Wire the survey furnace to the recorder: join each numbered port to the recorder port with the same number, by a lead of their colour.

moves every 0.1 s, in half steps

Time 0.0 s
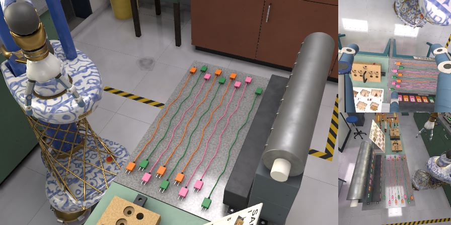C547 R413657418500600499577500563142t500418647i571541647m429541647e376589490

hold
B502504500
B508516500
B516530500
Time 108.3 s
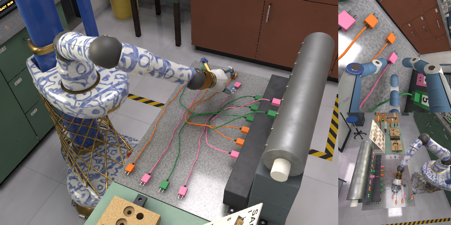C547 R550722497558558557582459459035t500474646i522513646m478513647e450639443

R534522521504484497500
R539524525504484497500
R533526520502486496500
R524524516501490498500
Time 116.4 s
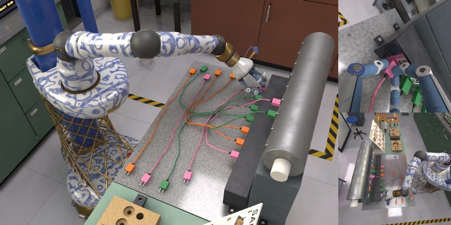C547 R582723490573559466484466407016t500478646i503501637m481512645e475652469

R487498505
R478494509i506503503m499500500
R465486517500498500500t500499501i512507506m499500501
R451472523498488499500t500498501i514508507m498500501
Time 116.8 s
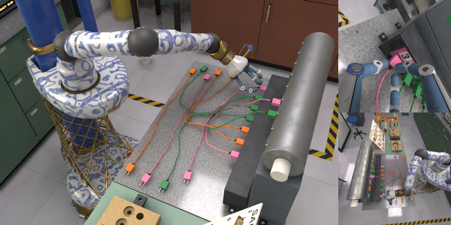C547 R576721492574559467485466407024t500476646i511506641m480512646e473649468

R443460526498476499500i512507506e463452462
R451466519497464496500e453460446
R466478510497454492500t500499500i505503502
R478490505498448490500
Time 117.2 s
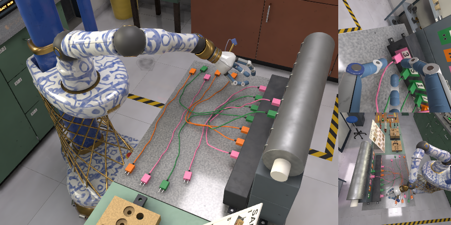C547 R567715497583555487509464407033t500475646i521512646m479512646e464641458

R482494505498446490500
R482496505497444492500
R480498506496444494500
R474498508495444496500
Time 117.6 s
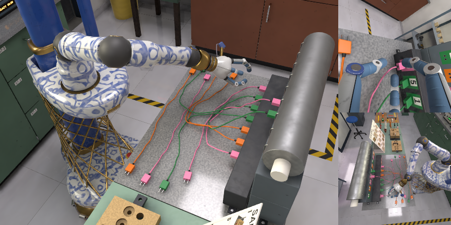C547 R563714499584550519542460418034t500475646i522512646m479512646e455641447

R470496512496444500500
R464496516495446502500
R461496517494446504500
R457498519493444505500
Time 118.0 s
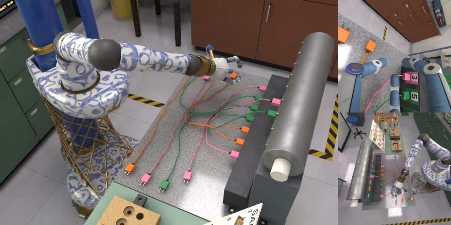C547 R555713503571553547570458442034t500475646i522512646m479512646e448640442

R459504520494446508500
R467514522494454508500
R481526522495462506500
R496536518496474503500
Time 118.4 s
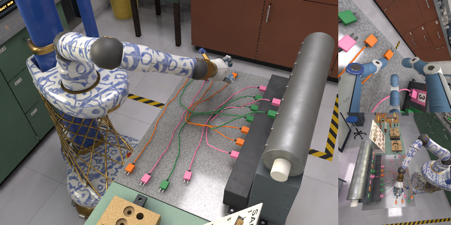C547 R549718508551559563586460468034t500475646i522512646m479512646e450640443

R506536516499484502500
R505524509500494500500
hold
hold
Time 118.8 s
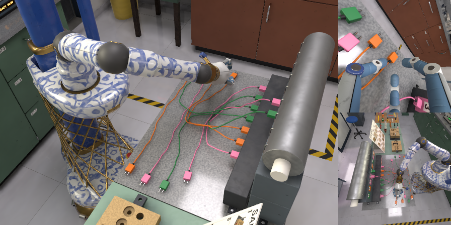C547 R549722510548559565587460472034t500475646i522512646m479512646e454645444

hold
R515512514506498496500
R530524530511496492500
R536532535513496491500
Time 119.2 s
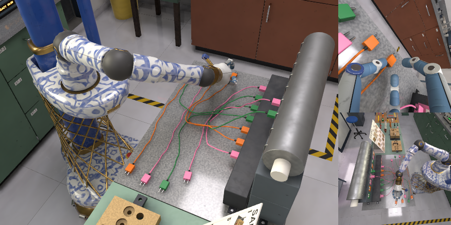C547 R554725514549554569586458472034t500475646i522512646m479512646e456651443

R533532533513496491500
R524532525
R513528515504500497500
R505516507
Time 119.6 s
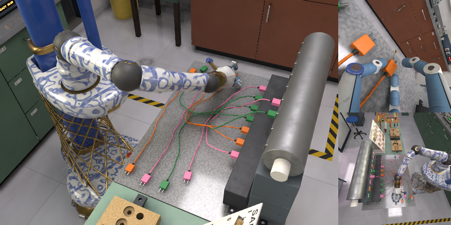C547 R558731519549548572585457471033t500475646i522512646m479513646e461663444

R501504503
Rm498500500
Rt500501500i498499500m501498500
Rt500507500i493496500m506496500
Rt500511500i490495500m509494500
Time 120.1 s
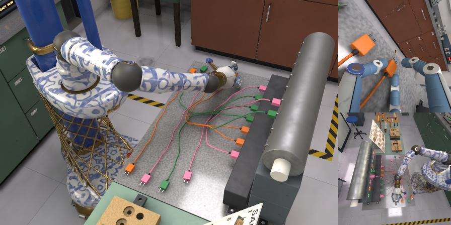C547 R558731519549548572585456471029t500477646i520511647m481512646e461664444

Rt500503499i495497498m504497498
Rt500506496i491495494m510493494
Rt500505496i495497495m508492494
Rt500508497i495497498m508492496
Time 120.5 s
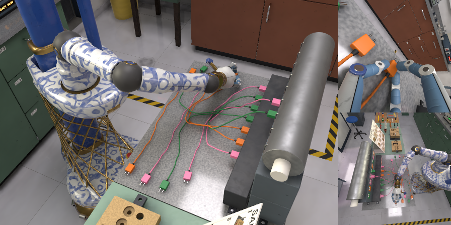C547 R558731519549548572585457471017t500480645i510506642m486512645e461664445

Rm506492497
hold
Rm506491497
hold
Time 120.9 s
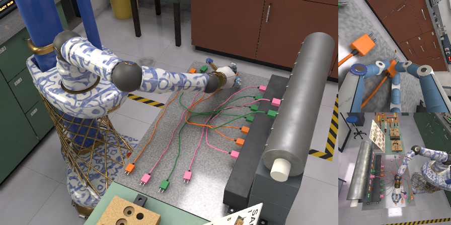C547 R558731519549548572585457471015t500481646i508504642m485512646e461664444

R498496499
R497478496500502500500m506490496
R495452493500504500500
R489420486500518500500
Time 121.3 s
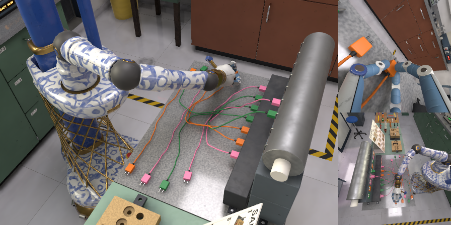C547 R557727518550548571585456470015t500481646i508504642m485512646e459660444

R490396480502532501500
R500402467504544497500
R518422453504550495500m505489496
R535444441508554493500
